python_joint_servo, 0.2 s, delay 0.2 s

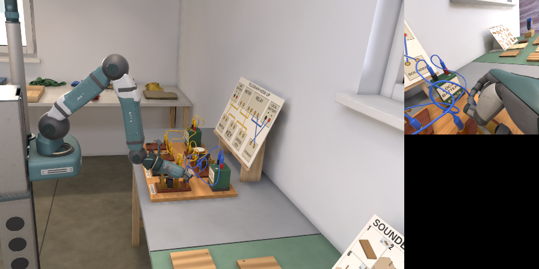R joints 23 38 134 -57 70, 571 -172 85, 81 28 -52, 33 -95 0, 0, tips 18 38 105, 19 51 107, 7 44 64. Torso joints 649. Base. Camera 38 -1443 755, 39 86 -33, 92 -39 7
arm.servo_j([0.394, 0.666, 2.337, -1.002, 1.214])
arm.gripper.move(0.000)
arm.move_thumb(0.018, 0.038, 0.105)
arm.move_index(0.019, 0.051, 0.107)
arm.move_middle(0.007, 0.044, 0.064)
torso.move(0.649)
base.move(0.000, 0.000, 0.000)

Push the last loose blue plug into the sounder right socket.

arm.servo_j([0.394, 0.699, 2.329, -1.019, 1.214])
arm.move_thumb(0.018, 0.041, 0.104)
arm.move_index(0.020, 0.047, 0.105)
arm.move_middle(0.007, 0.044, 0.069)
torso.move(0.648)
